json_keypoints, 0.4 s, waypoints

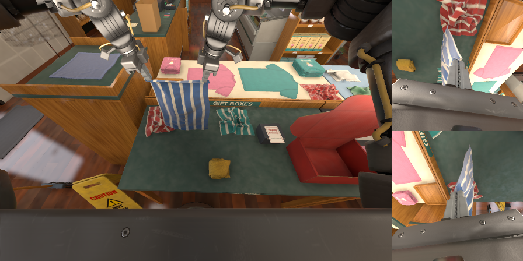R 617 -36 1186, 25 16 -95, -97 4 -24, 2. L 628 202 1185, 23 -18 -96, 97 -5 24, 2. Base. Head 0 54. Camera 123 0 1502, 58 0 -81, 0 -100 0
{"right": {"points": [587.6, -56.0, 1300.2, 628.0, -36.9, 1188.3, 606.8, -36.0, 1183.0]}, "left": {"points": [601.1, 223.5, 1300.0, 638.7, 201.1, 1187.8, 617.7, 202.2, 1182.6]}, "base": [0.0, 0.0, 0.000], "head": [-0.001, 0.950]}

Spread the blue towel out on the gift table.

{"right": {"points": [563.3, -54.3, 1260.3, 603.7, -35.1, 1148.4, 581.2, -34.1, 1142.8]}, "left": {"points": [576.1, 224.8, 1260.1, 614.4, 202.5, 1148.0, 592.1, 203.7, 1142.5]}, "head": [-0.002, 0.949]}
